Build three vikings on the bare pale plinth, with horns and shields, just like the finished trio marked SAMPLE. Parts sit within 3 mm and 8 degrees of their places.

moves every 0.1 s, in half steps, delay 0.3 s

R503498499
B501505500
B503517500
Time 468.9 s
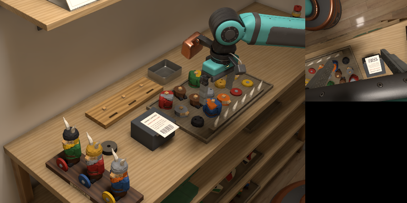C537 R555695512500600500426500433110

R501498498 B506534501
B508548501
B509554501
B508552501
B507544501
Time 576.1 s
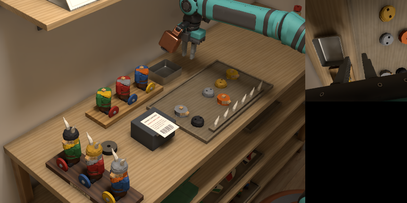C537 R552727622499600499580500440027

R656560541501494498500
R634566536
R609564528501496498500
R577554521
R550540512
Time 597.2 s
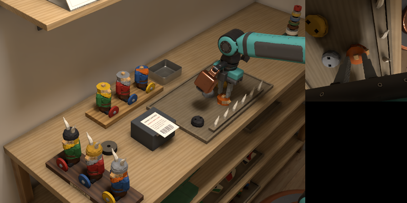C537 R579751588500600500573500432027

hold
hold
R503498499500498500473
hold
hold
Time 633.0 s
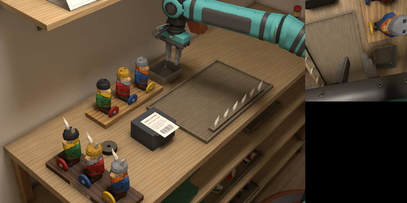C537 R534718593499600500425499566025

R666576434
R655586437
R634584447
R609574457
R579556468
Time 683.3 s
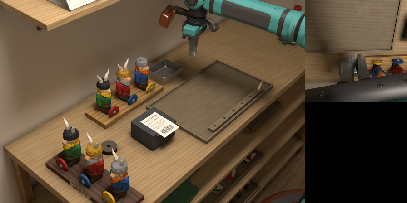C537 R540711601500600500467500406010

R362500511499400502500
R377500509500410500500
R397500509500424500500
R413500508500436500500
R432506506499450502500
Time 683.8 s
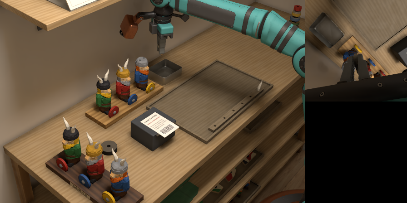C537 R511712603500600500544500410010

R448512505499460502500
R467518503499474502500
R484520501500484500500
R496514500
hold
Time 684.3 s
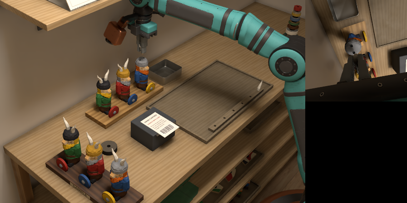C537 R496714604500600499573500432010

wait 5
R504496500
hold
hold
R504502500
R504506502
R504512502
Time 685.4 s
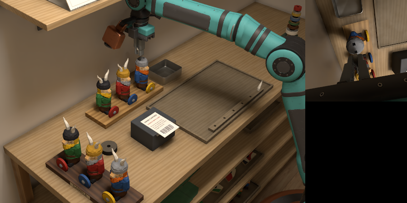C537 R495716604500600500575500434010

R504516502
R504516500
R503512499
R503508499
R503506499
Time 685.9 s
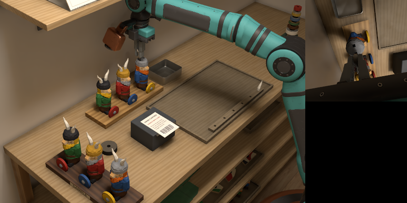C537 R496719605500600499575499434010

R503504499
hold
hold
hold
R503500499
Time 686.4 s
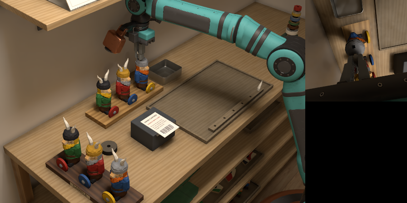C537 R496721605500600499575499434010

R503504499
R503506499
R502506501
hold
R504500502500500500524
R504498500
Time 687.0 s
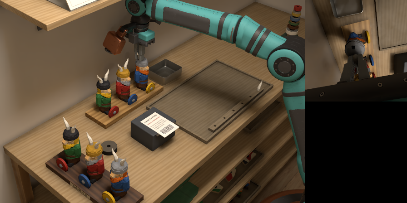C537 R496722604500600499575499434010

hold
hold
R503496499
R508486502
R518474505
R538460513
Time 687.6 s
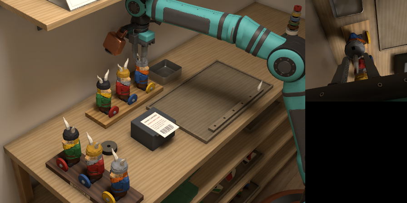C537 R496722605500600499575499434034

R562456520
R592466531
R619478540
R647490545
R669494547502500501491
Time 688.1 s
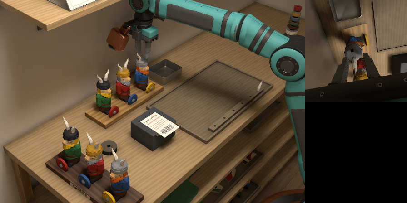C537 R502717607500600499575499434034

R684496544
R690498536
R693500526
R692508514
R692518501
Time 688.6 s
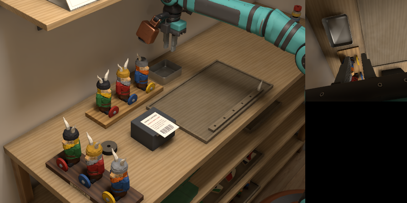C537 R532715616499600500575500434025

R692534487
R692552476501502498500
R691570464
R684586456
R673594451
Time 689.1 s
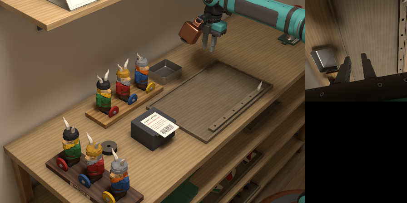C537 R571719617499600500575501434025

R651590453
R629578458
R599560465
R572544473
R542526483
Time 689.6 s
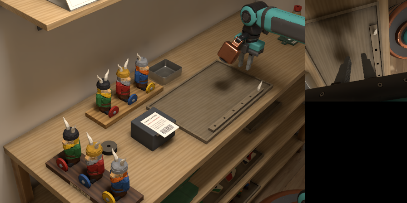C537 R606736609499600500575501434025

hold
R508502497
hold
hold
hold
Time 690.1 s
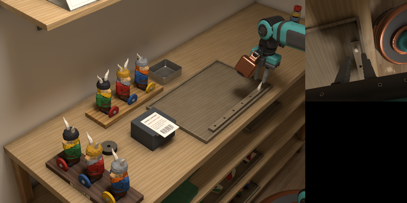C537 R618744605500600500575500434025

hold
hold
R499498497
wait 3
R499508497
R499518497
R500532496
R501540498
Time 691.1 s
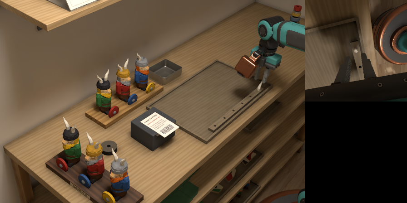C537 R618744605500600500575500434025

R502542496
R501540498
R501530498
R501522498
R501514498
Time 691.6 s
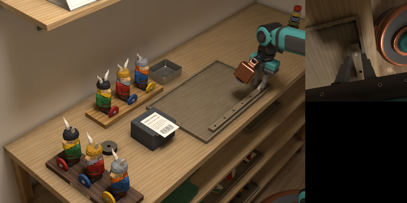C537 R617752605500600500575500434025

R501508498
hold
hold
R501498498500500500475
hold
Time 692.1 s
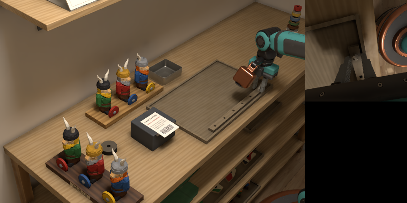C537 R618755605500600500575500434025

hold
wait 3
R501490498
R500480500
R496468498
R489460499
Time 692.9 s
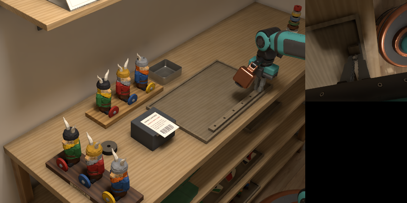C537 R617755605500600500575500434010

R473442500
R453422501
R421402501
R394390502
R364382503
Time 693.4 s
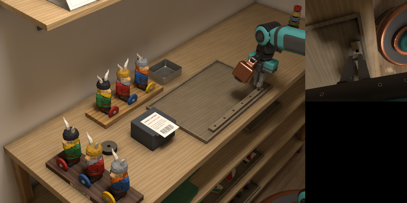C537 R614746605500600500575500434010

R339380504
R323386505
R314398505
R310420503
R308442504
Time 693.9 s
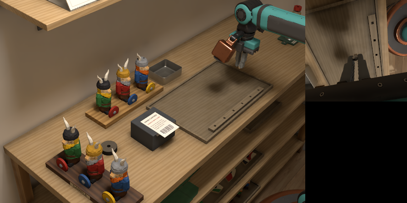C537 R587723606501600500575500434010

R308466504
R308482504
R309494505
R309498505
R318500505
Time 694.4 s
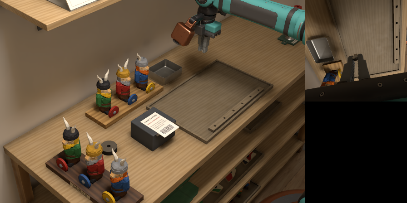C537 R548712607501600500575500434010

R330502504
R355508503
R379516504501498503500
R411520504
R438520502
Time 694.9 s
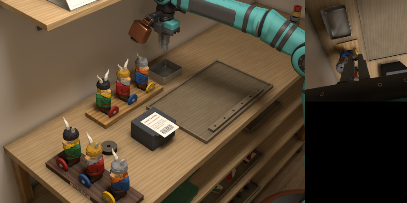C537 R512712608501600500575500434010

R466514501
hold
hold
hold
hold
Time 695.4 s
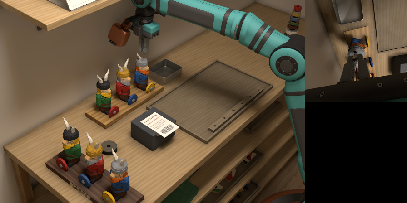C537 R499716608500600501575500434010

hold
hold
R504496502
R505496503
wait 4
R501504498
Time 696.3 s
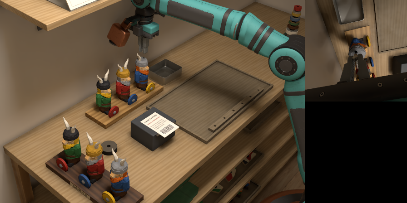C537 R499716609500600501575501434010

R501510498
R501518498
R503520499
R503518499
R503512499
R503508499
